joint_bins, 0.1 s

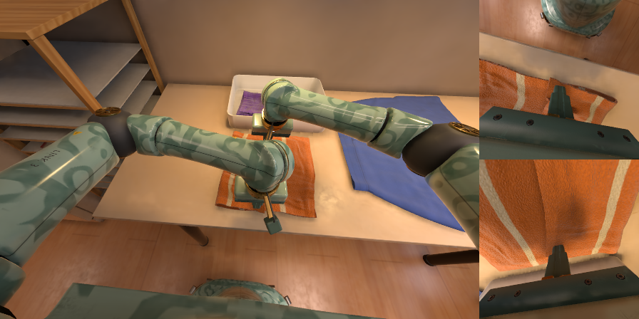R joints 90 19 -84 88 92 -100 100, 600 -51 29, 26 2 -96, -2 100 2, 0. L joints 89 9 -93 114 107 -112 143, 378 -26 18, 3 -1 -100, -4 100 -1, 0. Torso joints 182. Base. Head 5 55. Camera 211 6 463, 57 5 -82, 9 -100 0

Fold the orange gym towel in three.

128 128 128 128 128 128 128 0 128 128 128 128 128 128 128 0 128 128 128 128 128 128
